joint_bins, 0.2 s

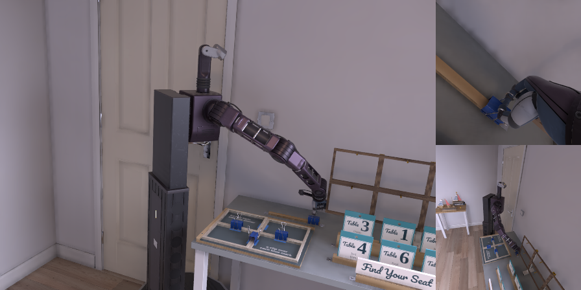R joints 57 54 -99 54 -32 30 96, 502 -357 49, 1 -1 -100, 76 65 0, 0, tips 20 31 97, 17 42 97, 5 38 53, -8 36 47, -18 35 43. Torso joints 761. Base. Camera -768 -1684 838, 46 85 -26, 88 -46 6

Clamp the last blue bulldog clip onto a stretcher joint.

130 130 127 132 127 127 130 0 128 128 128 128 128 128 128 128 128 128 128 128 128 128 128 128 128 128 128
